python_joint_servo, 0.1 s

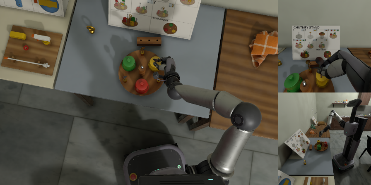R joints 144 25 26 120 42 40 2, 565 -78 196, 50 54 -68, 71 -71 -4, 0, tips 12 28 105, 14 43 105, 5 37 55, -8 35 49. Torso joints 696. Base. Camera 210 71 1411, 19 -4 -98, -21 -98 0
arm.servo_j([2.507, 0.441, 0.456, 2.093, 0.731, 0.690, 0.032])
arm.gripper.move(0.000)
arm.move_thumb(0.012, 0.028, 0.105)
arm.move_index(0.014, 0.043, 0.105)
arm.move_middle(0.005, 0.037, 0.055)
arm.move_ring(-0.008, 0.035, 0.049)
torso.move(0.696)
base.move(0.000, 0.000, 0.000)

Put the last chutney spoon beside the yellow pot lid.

arm.servo_j([2.495, 0.482, 0.462, 2.265, 0.653, 0.866, 0.162])
arm.move_thumb(0.014, 0.037, 0.102)
arm.move_index(0.015, 0.039, 0.103)
arm.move_ring(-0.008, 0.035, 0.050)
